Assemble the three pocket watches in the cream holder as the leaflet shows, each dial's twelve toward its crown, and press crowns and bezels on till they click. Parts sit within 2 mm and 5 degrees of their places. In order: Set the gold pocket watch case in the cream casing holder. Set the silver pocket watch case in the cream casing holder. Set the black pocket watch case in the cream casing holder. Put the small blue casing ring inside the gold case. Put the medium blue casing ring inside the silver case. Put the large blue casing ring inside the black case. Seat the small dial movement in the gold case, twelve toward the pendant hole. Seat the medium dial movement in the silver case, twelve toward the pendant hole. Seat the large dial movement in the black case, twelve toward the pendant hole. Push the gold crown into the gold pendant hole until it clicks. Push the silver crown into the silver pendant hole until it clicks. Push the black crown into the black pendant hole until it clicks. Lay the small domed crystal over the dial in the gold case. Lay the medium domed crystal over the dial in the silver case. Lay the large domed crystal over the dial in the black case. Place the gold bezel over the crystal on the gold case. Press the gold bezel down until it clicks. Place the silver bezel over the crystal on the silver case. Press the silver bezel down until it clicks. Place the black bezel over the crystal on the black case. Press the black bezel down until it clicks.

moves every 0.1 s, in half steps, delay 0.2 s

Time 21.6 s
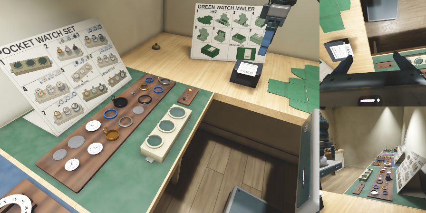C539 R587558391500600499445500417110e625457325

hold
B505500504
B518500513
B534501527
B548502538
R494502501 B554502543
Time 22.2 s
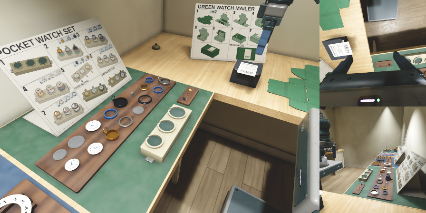C539 R582558392500600500446500416110e622457326

B552502539
B543501532
B528501521
hold
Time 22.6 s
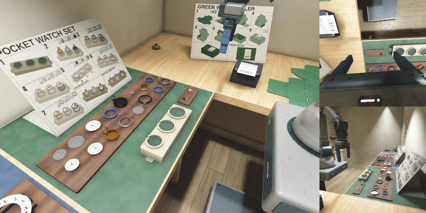C539 R553558396500600499457500410110e602457334

R506498499
hold
hold
hold
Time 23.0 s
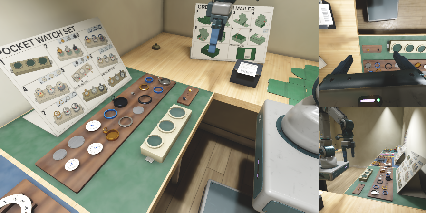C539 R548558396500600500459500409110e595457336

hold
R494500496500500500460
R482500489500500500460
R459500477500500500460
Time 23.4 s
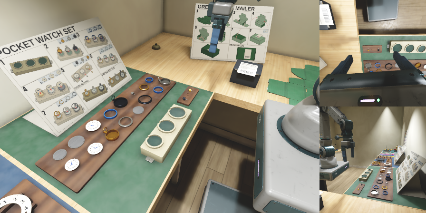C539 R548558396500600499459500409110e596457336

R439500464500502500484
R425500457
R419500453
R419500453
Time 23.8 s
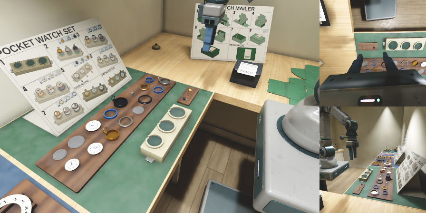C539 R538558391501600500458500409054e594457337

R421500453501502502500
R421500453
R419500453
R419500453498502501500
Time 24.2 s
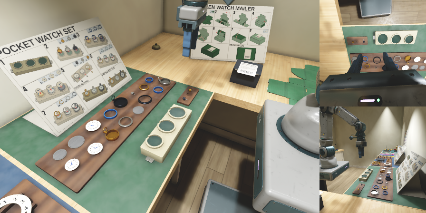C539 R522558381500600500457500410054e588458339

R419502453
R421514453
R421530453
R419550453500502500500
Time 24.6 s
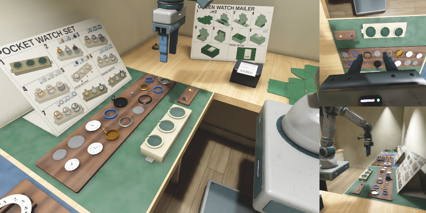C539 R507558373500600500456500410054e579460341

R419564453
R419572453
R419574453501500502500
R421574453501502502500
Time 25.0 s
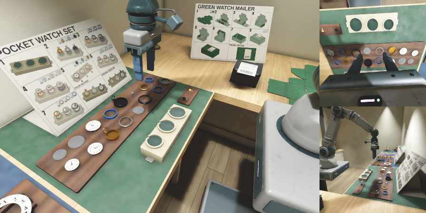C539 R491568363501600500455500411054e564465343

R424574454
R434570462
R449564470
R471546485
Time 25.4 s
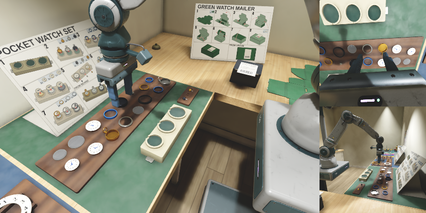C539 R474583353501600500454500411054e547476343

R488526492
R497510499
hold
hold
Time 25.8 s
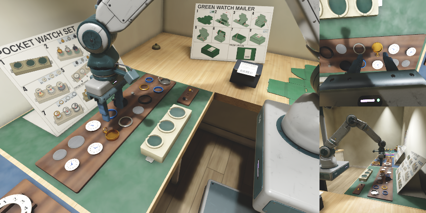C539 R467593349500600500454500411054e538483343

hold
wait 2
R497500499
R493500494
R487504486
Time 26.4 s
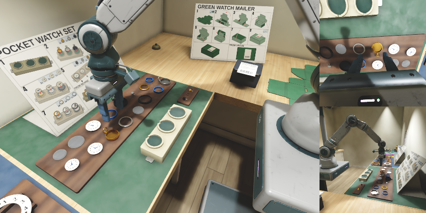C539 R467594349500600500454500411054e538483343

R484512483
R487536486
R492562493
R498580496
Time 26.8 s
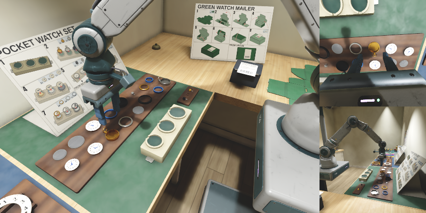C539 R464595346500600500454500411054e536485342

R500580500
R501560502
R501534502
R500512500
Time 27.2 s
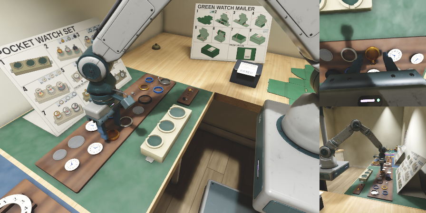C539 R463611346500600500454500411054e529492342

R500504500
hold
R500500500500500500485
hold
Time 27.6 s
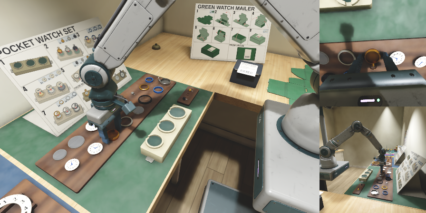C539 R463614346500600500454500411054e527494342

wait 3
R501498502500500500495
hold
hold
R500500500
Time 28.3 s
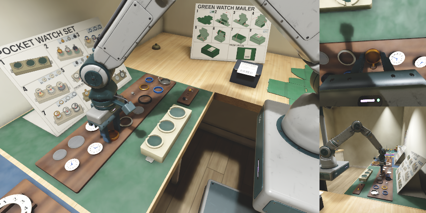C539 R463614346500600500454500411043e527494342

hold
R500492500
R500478500
R504450498
R512430497
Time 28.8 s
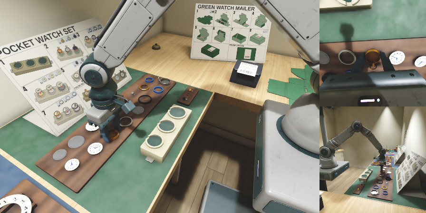C539 R463613346500600500454500411043e527494342

R537428490
R562444482500502500500
R581468476
R591486474
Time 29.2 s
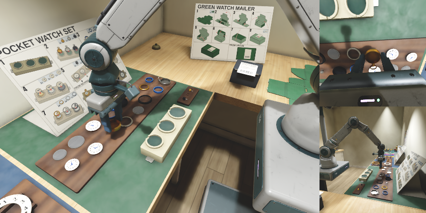C539 R468600345500600500454500411043e534486341

R594498475
R592500475
R580504479
R562510482
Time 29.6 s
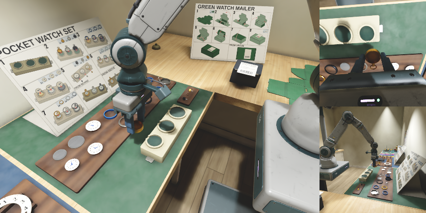C539 R487597339500600500454500411043e546475338

R537520490
R514526496
R502524499
R500516500
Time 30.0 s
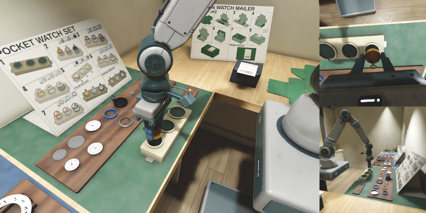C539 R498599336500600500454500411043e552471335

hold
hold
hold
R501506502
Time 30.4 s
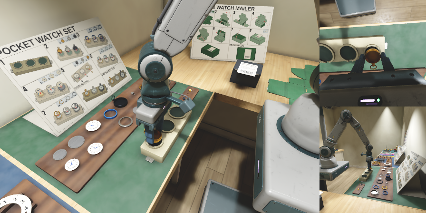C539 R498603336500600500454500411043e549473336

R502514504500498500500
R500520504
R499520503
R500516500
R500512500
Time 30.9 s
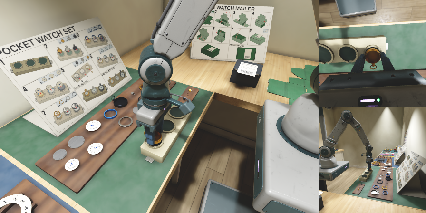C539 R498606336500600500454500411043e547474336

hold
R500504500501500502510
R500502500501500502509
hold
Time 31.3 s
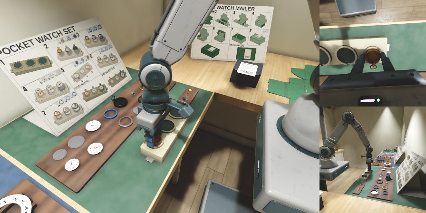C539 R498608337500600500454500411043e545475336

hold
hold
hold
R502492499
R500482500
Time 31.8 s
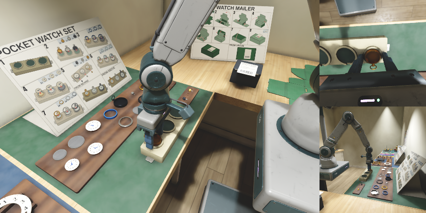C539 R498609337499600501454500411052e545475336

R502466504
R502454514498500501508
R507460543
R507474574
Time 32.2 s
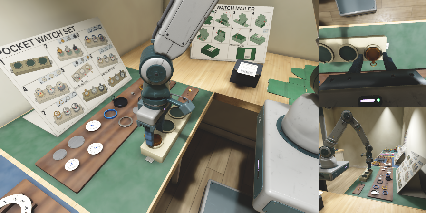C539 R498605337499600501454500411052e548473336

R509490597
R510496610
R513500615501502497500
R513500615
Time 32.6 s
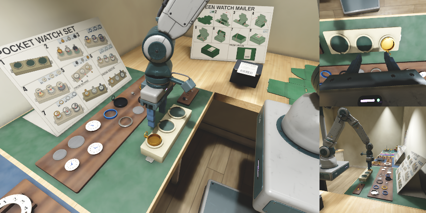C539 R500599353499600500454499411060e554471342

R513500615500502500500
R513500615
R513500615
R512500613
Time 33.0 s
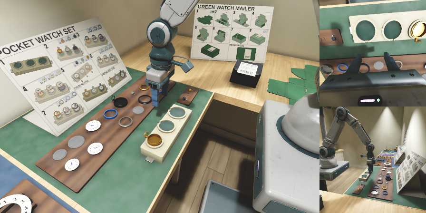C539 R502599376499600499453499412060e555473354

R512500613502502499500
R513500615
R513500615
R512502613500502500500
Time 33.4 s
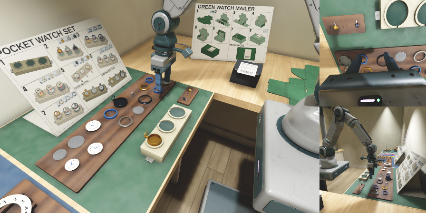C539 R505599400500600499453499412060e556476365

R512506602
R509514588
R506526557
R502536528e496528530
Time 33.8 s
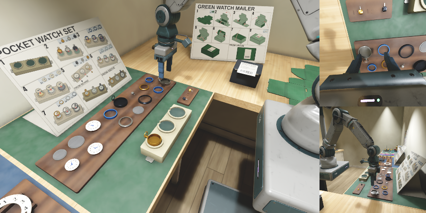C539 R508600422500600499452499412060e557483377

R499532507
R501520502
R500508500
hold
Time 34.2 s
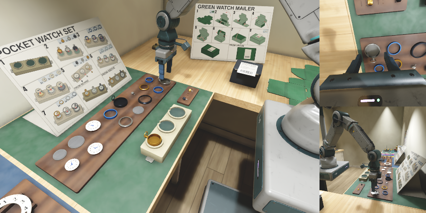C539 R508606428500600499452499412060e557489383

hold
hold
R502508499
R502518499
R502528499
